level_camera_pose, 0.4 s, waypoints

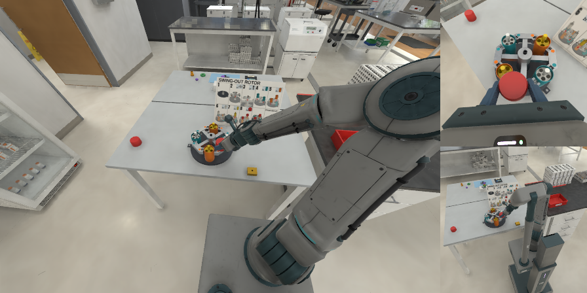R 7 531 463, -48 76 43, 67 0 74, 58. Base. Head 6 50. Camera 690, 0 76 64, 100 0 0
R502633366452576543567500574058 B500500500 E500500

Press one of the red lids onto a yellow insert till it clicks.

R497632366450576541564500577048
